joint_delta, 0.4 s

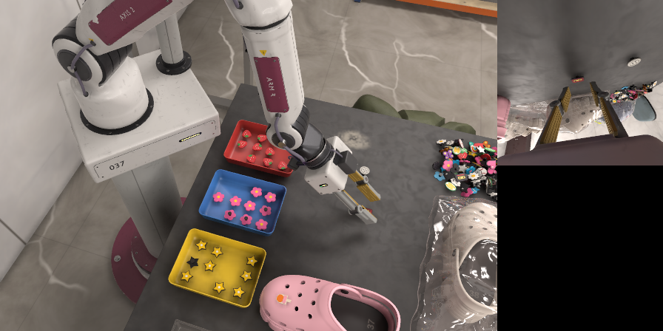R joints -40 43 124 -7 -31 2, 470 401 42, 49 49 -72, -71 71 0, 47. Camera 752 -25 829, -52 25 -82, 45 89 -1

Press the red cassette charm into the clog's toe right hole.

R501505498497499501500
